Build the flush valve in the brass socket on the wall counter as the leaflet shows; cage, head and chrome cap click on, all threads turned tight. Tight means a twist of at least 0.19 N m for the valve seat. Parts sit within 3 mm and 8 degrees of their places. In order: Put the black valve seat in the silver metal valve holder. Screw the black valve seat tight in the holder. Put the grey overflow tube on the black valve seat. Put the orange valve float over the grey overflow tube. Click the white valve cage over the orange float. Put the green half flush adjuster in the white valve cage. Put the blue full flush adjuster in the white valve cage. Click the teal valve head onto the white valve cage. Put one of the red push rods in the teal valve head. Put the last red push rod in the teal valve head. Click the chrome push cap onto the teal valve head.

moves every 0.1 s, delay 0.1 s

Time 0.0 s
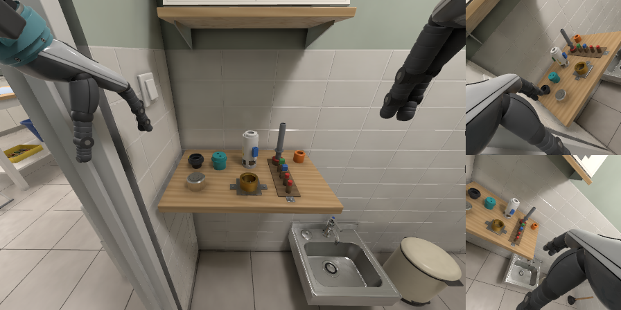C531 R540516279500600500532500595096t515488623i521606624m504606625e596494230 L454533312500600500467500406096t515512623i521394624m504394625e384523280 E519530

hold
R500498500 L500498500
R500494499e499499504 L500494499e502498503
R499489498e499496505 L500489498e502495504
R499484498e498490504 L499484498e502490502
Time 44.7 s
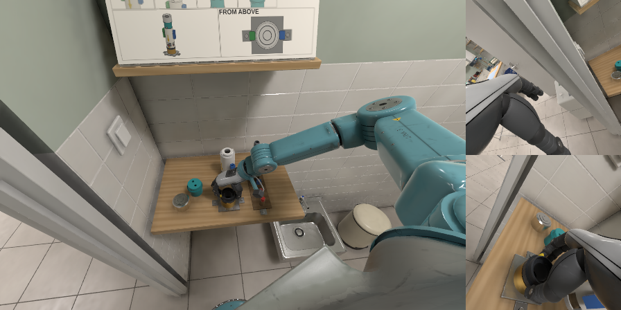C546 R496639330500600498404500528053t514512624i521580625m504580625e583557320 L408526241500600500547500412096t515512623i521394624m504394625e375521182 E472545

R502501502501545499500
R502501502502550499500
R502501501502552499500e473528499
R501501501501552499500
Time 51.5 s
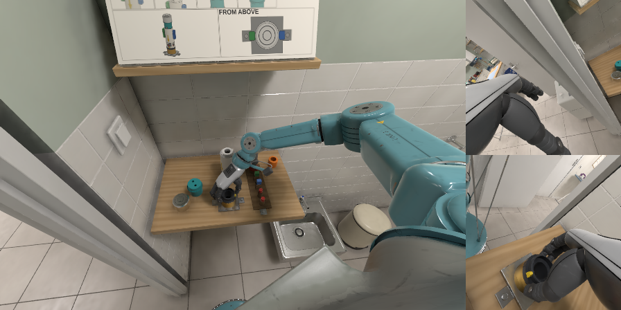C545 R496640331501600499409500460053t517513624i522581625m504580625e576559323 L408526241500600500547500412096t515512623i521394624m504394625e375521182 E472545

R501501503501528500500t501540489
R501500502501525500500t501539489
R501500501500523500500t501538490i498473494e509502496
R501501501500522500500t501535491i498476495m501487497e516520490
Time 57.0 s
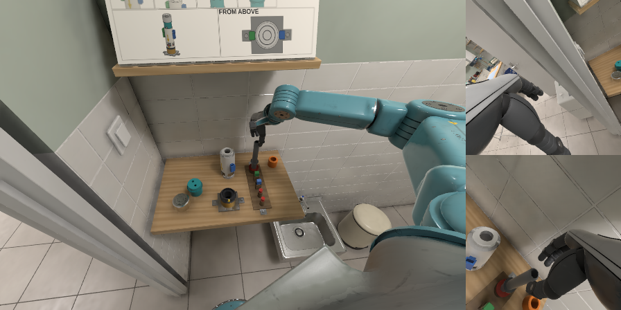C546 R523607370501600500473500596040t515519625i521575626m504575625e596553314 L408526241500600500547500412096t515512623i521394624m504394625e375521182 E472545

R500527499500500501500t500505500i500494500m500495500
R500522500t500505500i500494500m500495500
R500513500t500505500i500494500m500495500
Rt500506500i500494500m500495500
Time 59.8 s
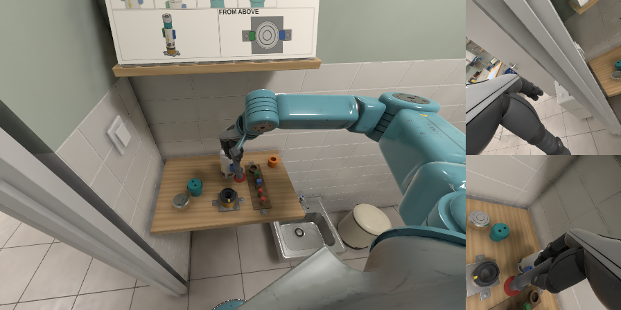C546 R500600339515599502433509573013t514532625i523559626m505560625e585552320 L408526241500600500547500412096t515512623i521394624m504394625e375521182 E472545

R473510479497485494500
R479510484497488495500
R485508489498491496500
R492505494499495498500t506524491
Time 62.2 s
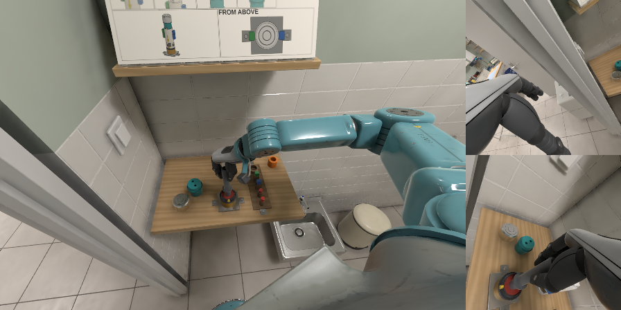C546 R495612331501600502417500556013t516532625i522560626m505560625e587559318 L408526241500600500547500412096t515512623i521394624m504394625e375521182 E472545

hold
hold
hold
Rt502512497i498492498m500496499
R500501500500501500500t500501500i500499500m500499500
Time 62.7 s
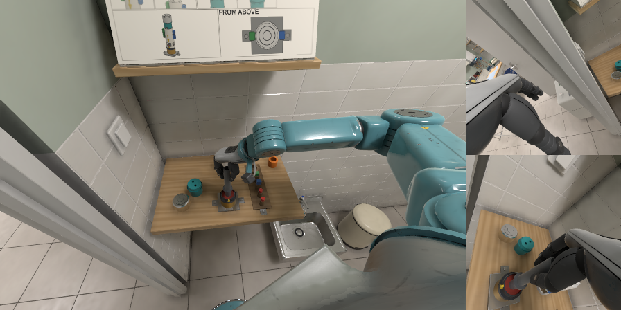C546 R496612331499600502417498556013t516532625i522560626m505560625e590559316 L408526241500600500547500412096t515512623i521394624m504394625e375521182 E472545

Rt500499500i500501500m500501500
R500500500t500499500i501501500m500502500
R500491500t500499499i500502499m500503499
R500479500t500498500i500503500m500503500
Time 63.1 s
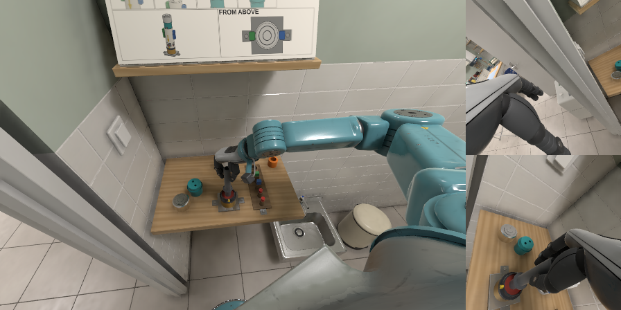C546 R496611331499600502418498557017t515530625i523562626m504562625e590559316 L408526241500600500547500412096t515512623i521394624m504394625e375521182 E472545

R499469500t500492499i499509499m500508500
R501466502t500488499i499513499m500513500
R506476512499502500500t500485499i499516499m500517500e504486500
R512490523499503500500t500484500i499517500m500518500e508489497
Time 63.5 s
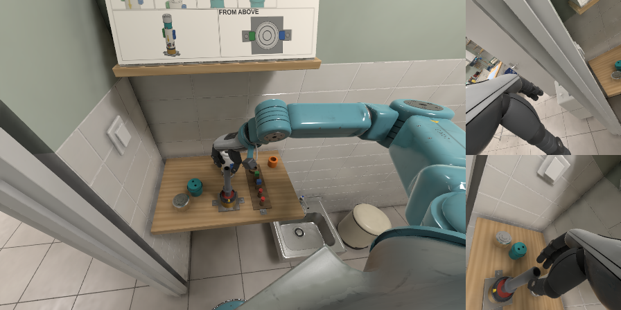C546 R496599332498600502418498557036t515521624i522572625m504572625e590554317 L408526241500600500547500412096t515512623i521394624m504394625e375521182 E472545

R520505531500504499500t500487500i500513500m500513500e513495493
R528515535500505499500i500508500e517499489
R533523534500505500500e520500486
R534527531500505500500t500498500
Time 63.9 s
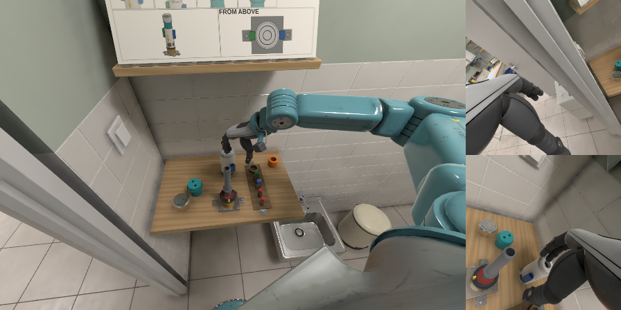C546 R506602345499600501422499562066t515507624i521587625m504587625e596551314 L408526241500600500547500412096t515512623i521394624m504394625e375521182 E472545

R534529530500505500500
R534529529500505500500
R535529528500505500500
R535529528500505500500
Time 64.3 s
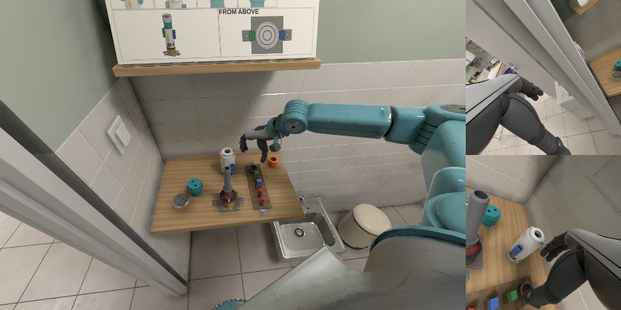C546 R519613356499600500426499567068t515505624i521588625m504588625e602552309 L408526241500600500547500412096t515512623i521394624m504394625e375521182 E472545

R534530528500504499500
R534530528500504499500
R533528528500505500500
R532526527500505500500
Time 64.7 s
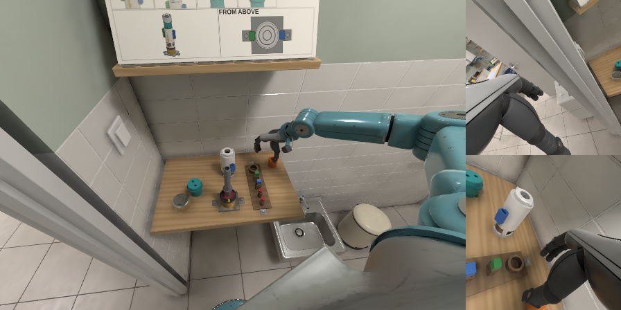C546 R536627370500600500431500572068t515505624i521588625m504588625e604554307 L408526241500600500547500412096t515512623i521394624m504394625e375521182 E472545

R526521522
R518514516501502500500
R509507508501502500500
hold
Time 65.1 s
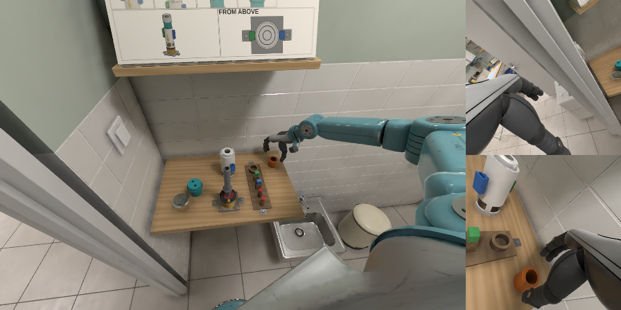C546 R545635378500600500434500575068t515505624i521588625m504588625e602557308 L408526241500600500547500412096t515512623i521394624m504394625e375521182 E472545

hold
hold
R499508500t500507500i500494500m500494500
R499516501t500512500i500488500m500489500
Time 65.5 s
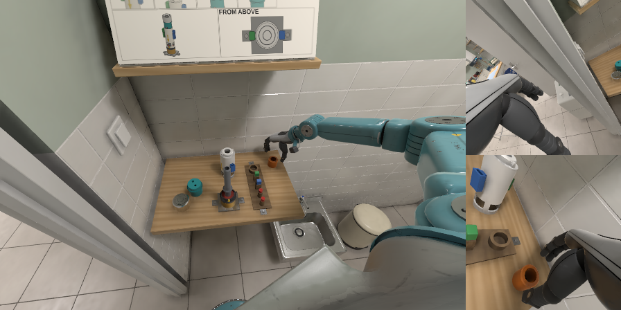C546 R546635378500600500435500576067t515505624i521588625m504588625e602558308 L408526241500600500547500412096t515512623i521394624m504394625e375521182 E472545

R500520501t500513500i500487500m500488500e492506505
R500518500t500511500i500488500m500488500
R500510500t500510500i500488500m500488500
Rt500509500i500493500m500490500
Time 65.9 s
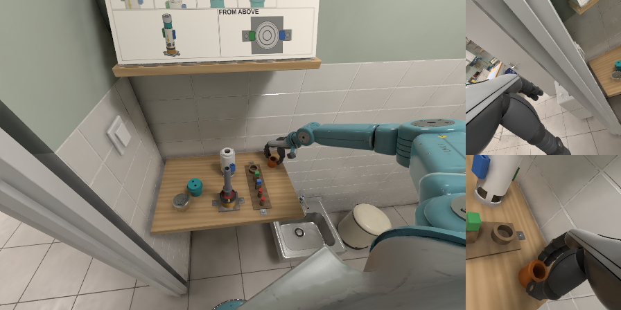C546 R546643378500600500435500576039t515519624i521573625m504573625e599560310 L408526241500600500547500412096t515512623i521394624m504394625e375521182 E472545

Rt500497500i500501500m500495500
Rt500503499i499497499m500500499
Rt501511497i499492498m500498498
Rt501518496i499489497m500497498
Ri500490498
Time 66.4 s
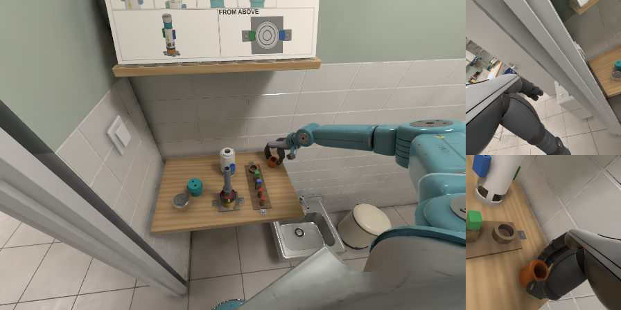C546 R546643378500600500435500576035t515520624i521571625m504569625e599561310 L408526241500600500547500412096t515512623i521394624m504394625e375521182 E472545

Rt501516497i500489498m500495499
hold
Rt502517497i499488498
R500498500i499488497
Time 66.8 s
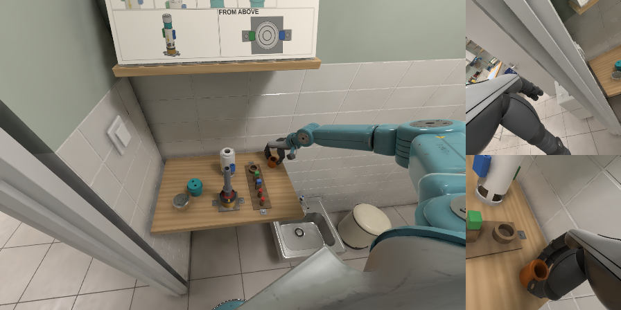C546 R546643378500600500435500576034t515521624i521570625m504569625e599561310 L408526241500600500547500412096t515512623i521394624m504394625e375521182 E472545

R498489498
R495479495500499499500t502518496m500495498
R487470486500498499500i500487497
R478464478500497500500
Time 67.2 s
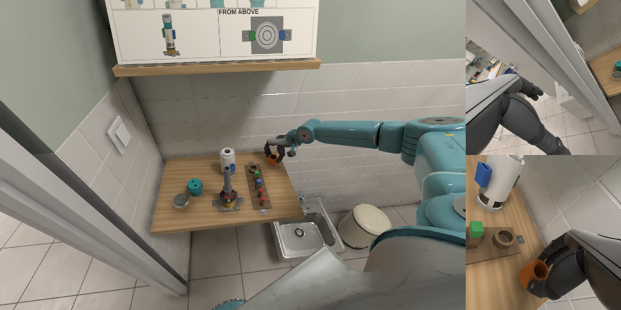C546 R545639377500600500434500575034t515521624i521570625m504569625e600558309 L408526241500600500547500412096t515512623i521394624m504394625e375521182 E472545

R474462473499496500500
R472463471499496500500
R472464471500496500500
R472464471500496500500
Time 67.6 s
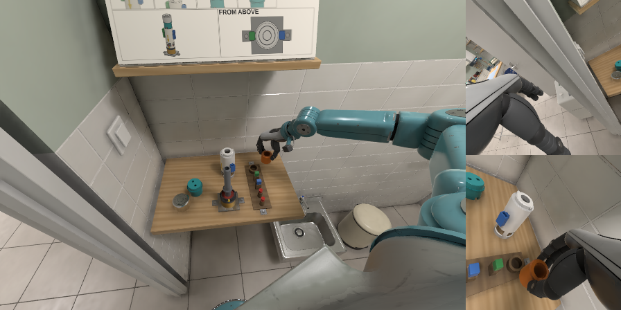C546 R533621365501600500430500572034t515521624i522570626m504569625e605553306 L408526241500600500547500412096t515512623i521394624m504394625e375521182 E472545

R472463471499496500500
R472463471499495500500
R471463472499495501500
R471464472499495501500
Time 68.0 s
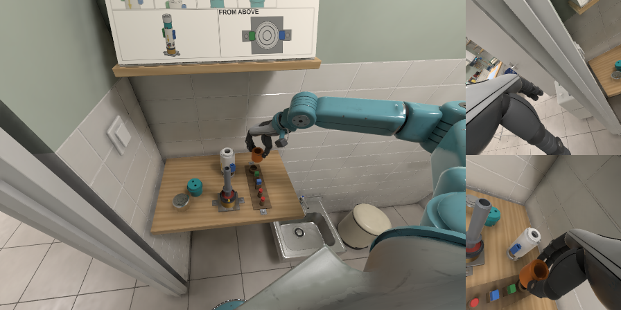C546 R522607354501600501426500568034t515521624i522570626m504569625e605550307 L408526241500600500547500412096t515512623i521394624m504394625e375521182 E472545

R470465472499495500500e486493513
R468467472500495500500
R465476471500494500500
R464488470499494500500
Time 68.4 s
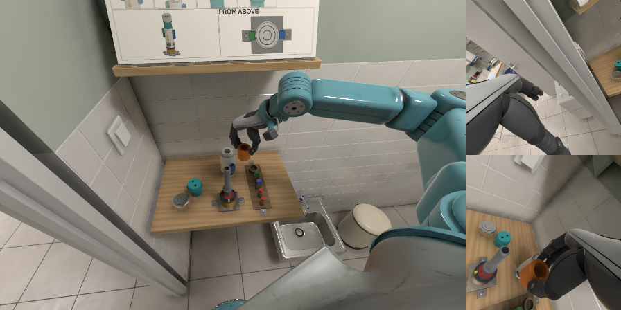C546 R507590340500600501421500561034t515521624i522570626m504569625e600547312 L408526241500600500547500412096t515512623i521394624m504394625e375521182 E472545

R470498476500495500500
R479504483500497500500
R489505491499498500500
hold
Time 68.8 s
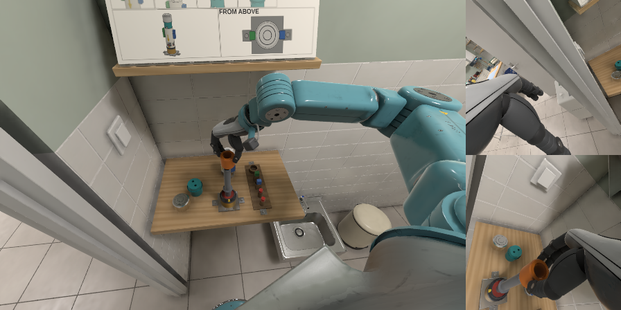C546 R496590331501600500417501556034t515521624i522570626m504569625e589549318 L408526241500600500547500412096t515512623i521394624m504394625e375521182 E472545

hold
hold
R501509501499500502500
R501519502498500502500
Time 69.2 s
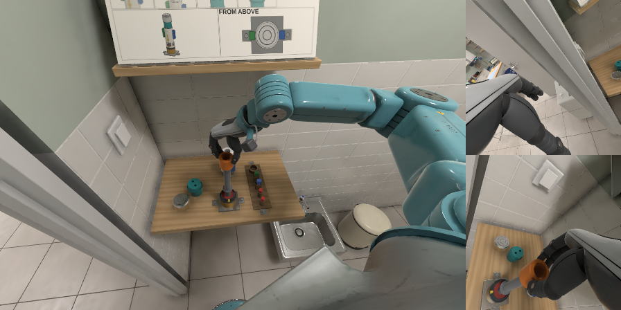C546 R495590331500600500417500556034t515521624i522570626m504569625e589549319 L408526241500600500547500412096t515512623i521394624m504394625e375521182 E472545

R501528501
R501532500500500501500
R500534500e502510497
R500533500
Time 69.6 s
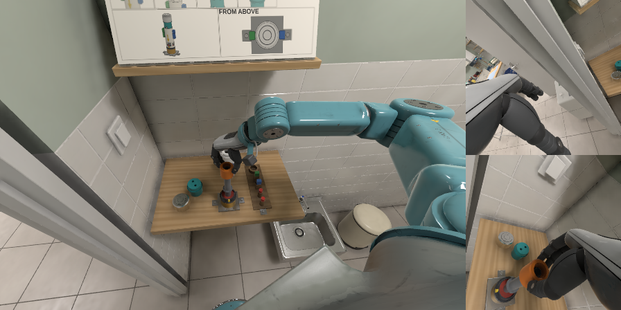C546 R496603331498600498417500556034t515521624i522570626m504569625e590554317 L408526241500600500547500412096t515512623i521394624m504394625e375521182 E472545

R500533500
R500532500
R500526500
R500518500
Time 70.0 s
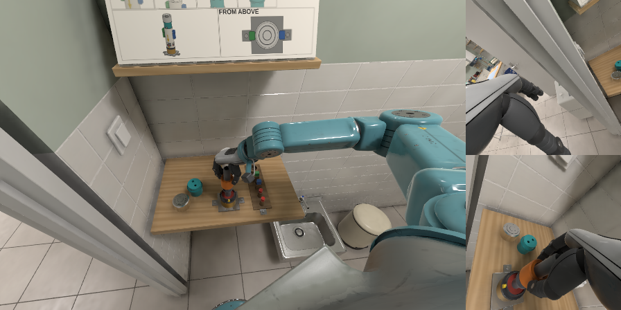C546 R496617331498600498417500556034t515521624i522570626m504569625e590559316 L408526241500600500547500412096t515512623i521394624m504394625e375521182 E472545

R500509500
hold
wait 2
Rt501509499i499494499m500498500
R501501500500501499500t500501500i500500501m500499500
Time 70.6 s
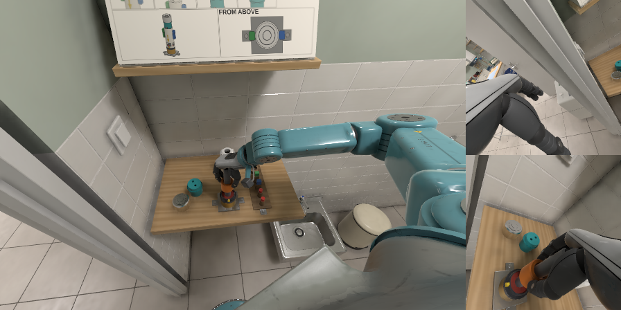C546 R495620331498600498417499556034t515521624i522570626m504569625e589561316 L408526241500600500547500412096t515512623i521394624m504394625e375521182 E472545

Rt500499500i500501500m500501500
R500499500500501500500t500498500i500501500m500502500
R500489500t500498500i500502500m500503500
R501477500t500498500i500503500m500503500
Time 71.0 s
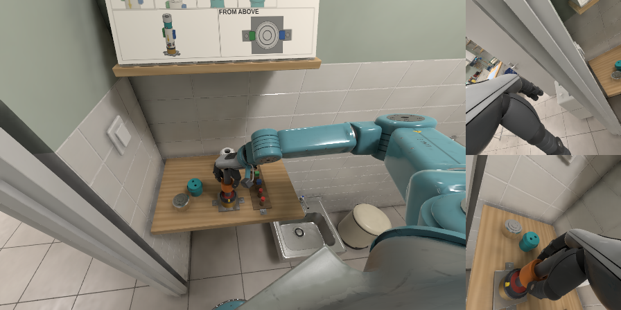C546 R496620331498600498417500556038t515518624i522572626m504570625e589561316 L408526241500600500547500412096t515512623i521394624m504394625e375521182 E472545

R502472501500501499500t500493500i500509499m500509500
R504474504500503499500t500488500i500514499m500514500
R508484512500509500500t500484500i500517499m500518500
R513494520500514500500t500485500i500516500m500517500
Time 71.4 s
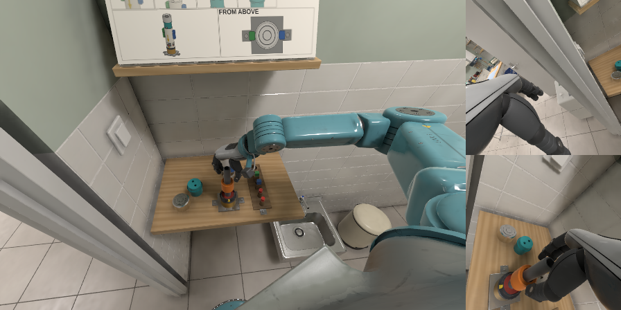C546 R496611332499600498418500558048t515514624i522578626m504576625e590557316 L408526241500600500547500412096t515512623i521394624m504394625e375521182 E472545

R512499527500517499500
R507498532500518499500e494497504
R501498533500519499500
R497498532501519499500
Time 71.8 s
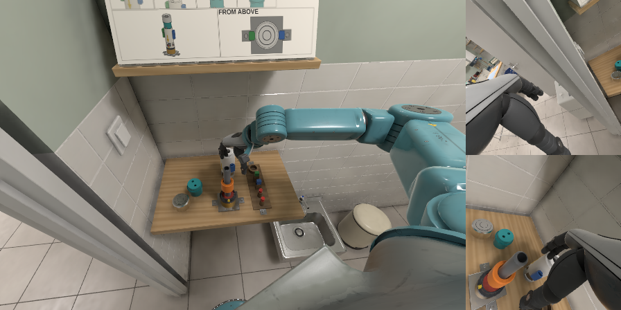C546 R501608343499600498435500576083t515498625i522596625m504595625e591556317 L408526241500600500547500412096t515512623i521394624m504394625e375521182 E472545

R493499529501519499500
R492500528501519499500
R491503527501519499500
R492506524501518499500
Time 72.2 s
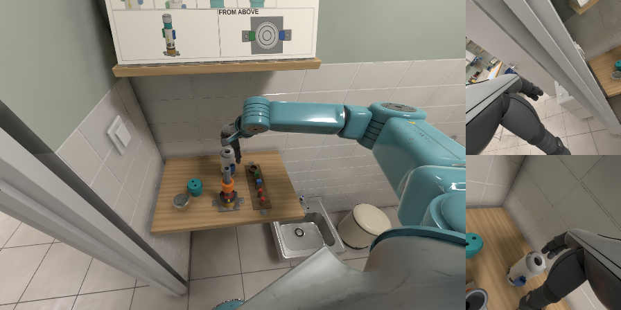C546 R499607356500600499459501591084t515497624i522596625m504596625e582558321 L408526241500600500547500412096t515512623i521394624m504394625e375521182 E472545

R494507519501514500500
R497506513501510500500
R499504507501505500500
R500502502500502500500
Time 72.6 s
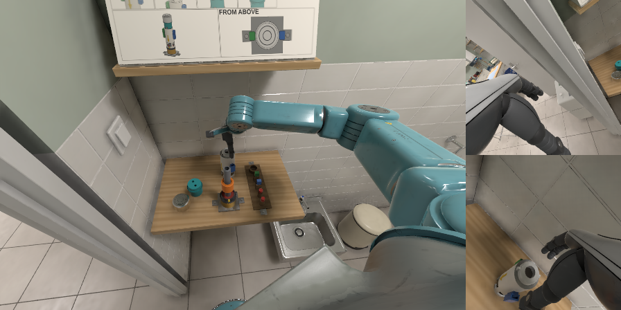C546 R497609364500600499478501598084t515497624i522596625m504596625e573560323 L408526241500600500547500412096t515512623i521394624m504394625e375521182 E472545

hold
hold
R497506501t501502500i499497500m500497500
R496513502501499500500t501508500i499492500m500491500e496503500
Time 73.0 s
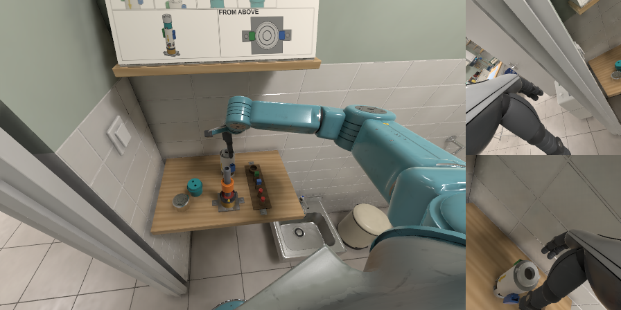C546 R496610365500600499482501598084t515497624i522596625m504596625e573560323 L408526241500600500547500412096t515512623i521394624m504394625e375521182 E472545

R497520501t500511500i500488500m500488500e497505499
R499522500t500511500i500488500m500488500
R500521500t500511500i500488500m500488500
R500517500t500510500i500488500m500489500
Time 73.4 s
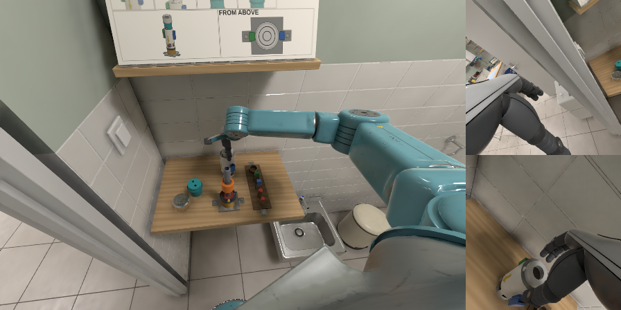C546 R495618366500600500481500598063t515507625i521585625m504584625e571563323 L408526241500600500547500412096t515512623i521394624m504394625e375522182 E472545

R500509500t500504500i500495500m500495500
Rt500505500i500497500m500499500
R500504499500500500500t502523497i499487498m501494499
Rt503539491i499477495m501489497
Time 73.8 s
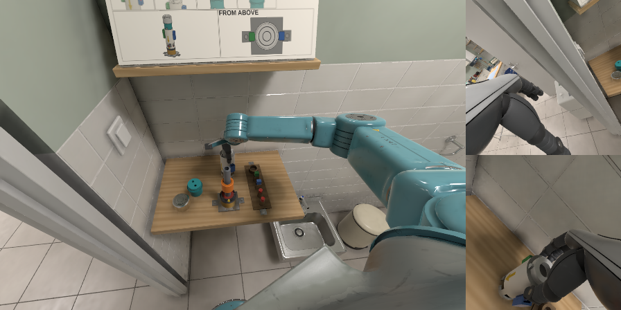C545 R495622366500600500481500598053t515510625i521578626m504577625e571565322 L408526241500600500547500412096t515512623i521394624m504394625e375522182 E472545

R501503500t504543488i499473493m501486496
Rt504544486i499471491m500483495
hold
hold
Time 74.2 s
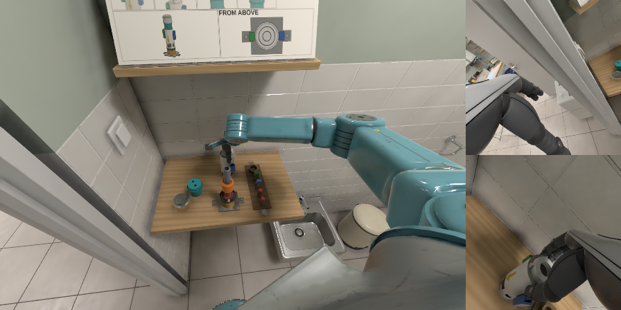C545 R495622366500600501481499598049t515513624i521577625m503577625e571565322 L408526241500600500547500412096t515512623i521394624m504394625e375522182 E472545

Ri499471492
hold
R501501500t503540489i499474493m502486496
R502492498499499500500t503538490i499476494m502487497
R504480496499497500500t502536491i499477494
R509467488500492500500t502534492i499478495m501488497
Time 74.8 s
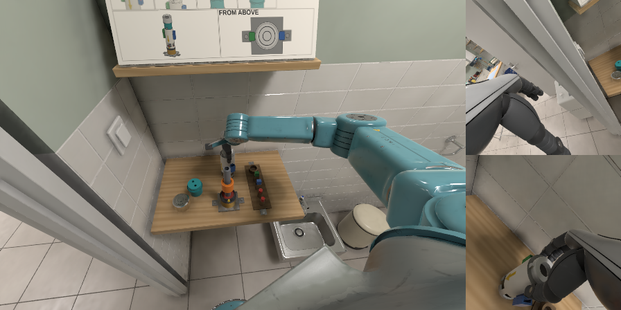C546 R495621365500600500480500598049t515512624i522577625m504576625e571565322 L408526241500600500547500412096t515512623i521394624m504394625e375522182 E472545

R514460479500487500500t502533493i498479496m500488497
R518459474500484500500t502532493i498480496
R519461472500482500500t503531494e536476490
R519463471499481499500
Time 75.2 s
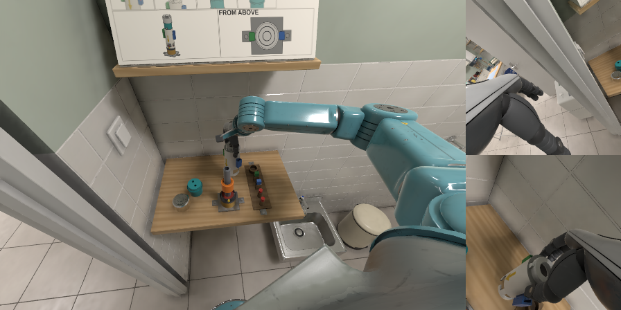C546 R500608359500600500467500594050t515512624i522577626m504577625e582557320 L408526241500600500547500412096t515512623i521394624m504394625e375522182 E472545

R517463472499481499500t503535492i499477495
R515463472499481500500t503537490i499476494m501487496
R514464472499482500500t503539489i499475493m501486496
R512465473500482500500t503540489i499474493
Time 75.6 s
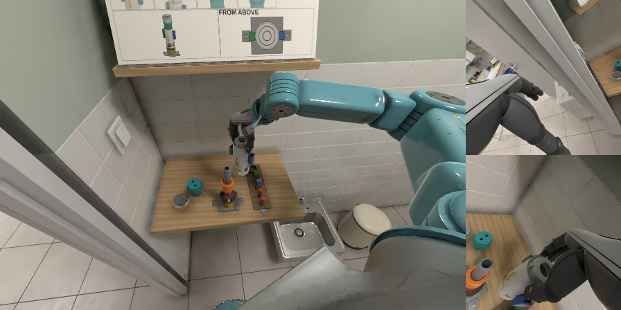C546 R508590345500600500440500580050t516512624i521577626m503576625e595549315 L408526241500600500547500412096t515512623i521394624m504394625e375522182 E472545

R509466474500481500500t503542488i499473493m501485496
R504469477499481500500t503541488
R499471480499481500500t503540489i499474493m501486496
R492475483499481500500t502538490i499475494
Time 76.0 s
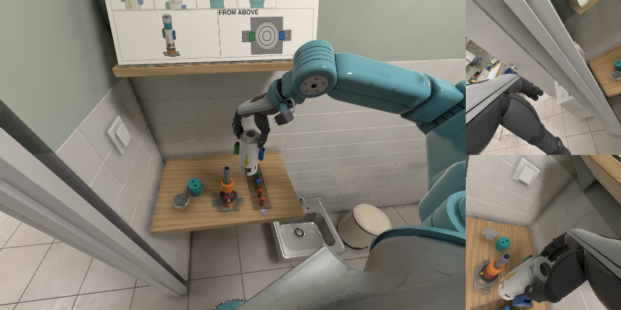C546 R512576335500600501420500560049t516512624i521577626m504576625e602543310 L408526241500600500547500412096t515512623i521394624m504394625e375522182 E472545

R484481487499481500500t502537491i499476494m501487496
R475489494499482500500t502535491i498477494
R469497500500483500500t502534492i498478495m501488497
R470502503500486500500e473501517
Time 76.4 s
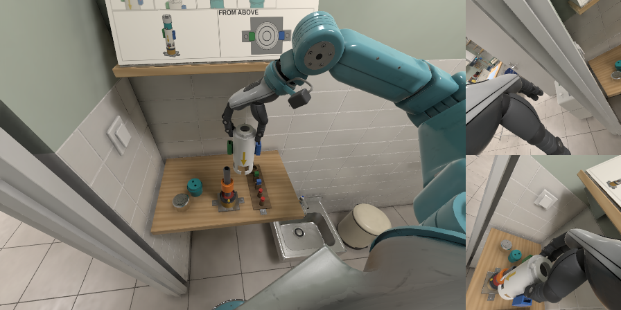C546 R506568329500600500407500536049t515512624i522577626m504576625e597542314 L408526241500600500547500412096t515512623i521394624m504394625e375522182 E472545

R476504504500491500500e479500512
R487502503500495501500
R496501501
hold
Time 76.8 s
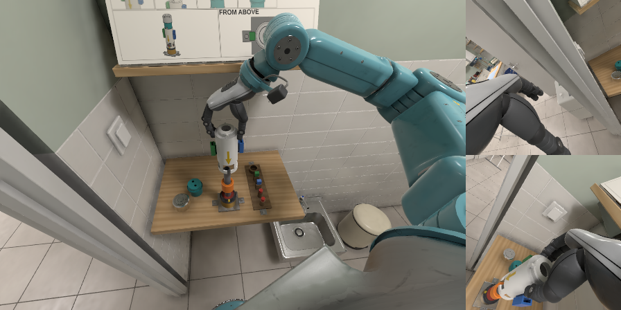C546 R496569330501600500402501522050t515512624i521577626m504577626e588542320 L408526241500600500547500412096t515512623i521394624m504394625e375521182 E472545

hold
R500509501501500500500
R499520502
R500529501
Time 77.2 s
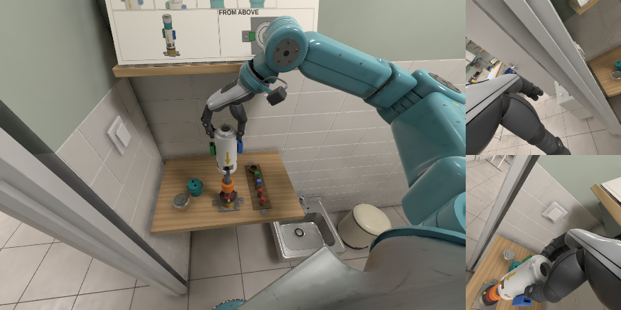C546 R495571331500600501402500521050t515512624i521577626m504577626e588543320 L408526241500600500547500412096t515512623i521394624m504394625e375522182 E472545

R500535500
R500538500
R500539500
R500538500
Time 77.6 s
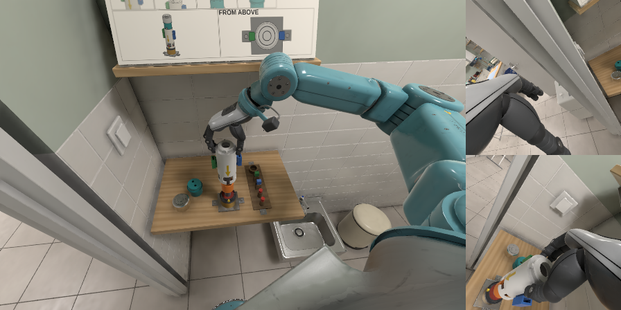C546 R495585331500600501402500521050t515512624i521577626m504577626e590549318 L408526241500600500547500412096t515512623i521394624m504394625e375522182 E472545

R501536500
R501528500
R500519500
R500509500
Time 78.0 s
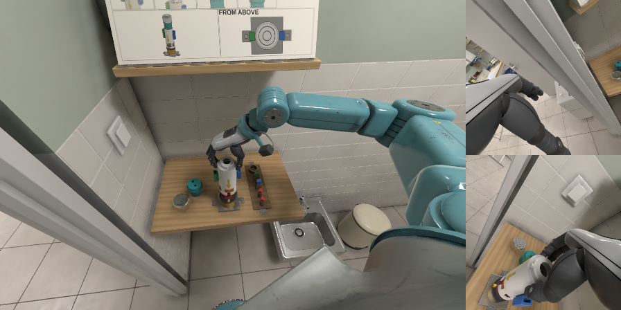C546 R495599331500600501402500521050t515512624i521577626m504577626e591555317 L408526241500600500547500412096t515512623i521394624m504394625e375522182 E472545

hold
hold
hold
R500505499501500500500
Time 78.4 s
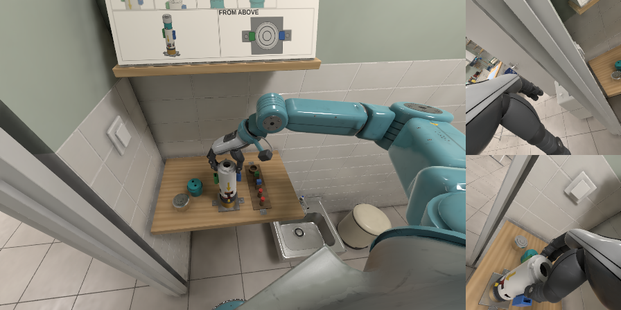C546 R495603331500600501402500521050t515512624i521577626m504577626e591556317 L408526241500600500547500412096t515512623i521394624m504394625e375521182 E472545

R500510499
R500513499e501501500
R500513500
R500512500
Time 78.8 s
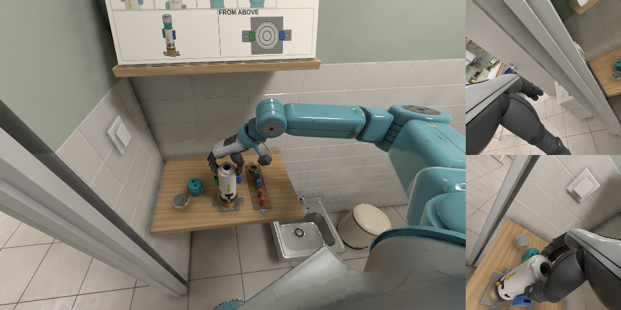C546 R495606331500600502402500521050t515512624i521577626m504577626e591556316 L408526241500600500547500412096t515512623i521394624m504394625e375521182 E472545

R500513499
R500512500
R501515500
R501515500t503538490i499475493m501486496
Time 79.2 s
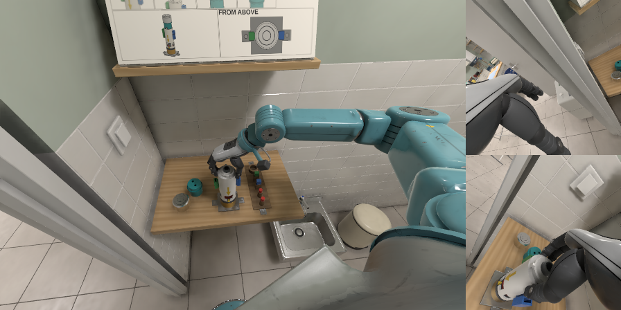C545 R495609331499600502402499521050t515512624i521577626m504576625e590557317 L408526241500600500547500412096t515512623i521394624m504394625e375521182 E472545

Rt503542489i499474493
R501509500t504544487i499473492m501485496
R502504500t504545487i499473492
R501500500
